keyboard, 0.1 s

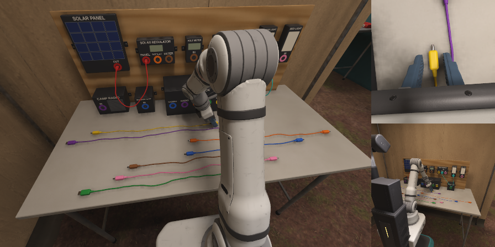R 140 534 564, 50 87 5, 11 -1 -99, 30. Base. Head -8 44. Camera 550, 0 70 72, 100 0 0

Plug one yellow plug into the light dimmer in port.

> r1 x30
